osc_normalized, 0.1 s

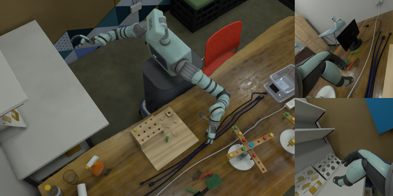R 525 -427 350, 97 -4 -23, -1 -99 15, 42, tips 13 12 104, 18 67 105, 3 67 105. L 223 618 211, 22 -9 -97, -54 -84 -4, 31, tips 13 -18 104, 18 -61 105, 3 -61 105. Base. Camera 849 931 1809, -28 -41 -87, -80 60 -3

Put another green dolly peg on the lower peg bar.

[0.000, 0.000, 0.000, 0.000, 0.000, 0.000, -0.05, 0.000, 0.000, 0.000, 0.000, 0.000, 0.000, 0.000, 0.000, 0.000, 0.109, -0.126, -0.062, -0.026, -0.028, -0.149, 0.24, 0.000, 0.000, 0.000, 0.000, 0.000, 0.000, 0.000, 0.000, 0.000, 0.000, 0.000, 0.000]
